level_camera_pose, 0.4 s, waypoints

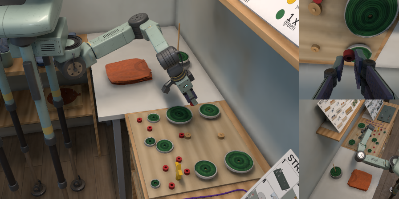R 178 790 1051, 46 88 14, -29 1 96, 19. Base. Camera 1728, 0 60 80, 100 0 0
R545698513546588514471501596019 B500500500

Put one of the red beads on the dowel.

R542685548545588513472500596010
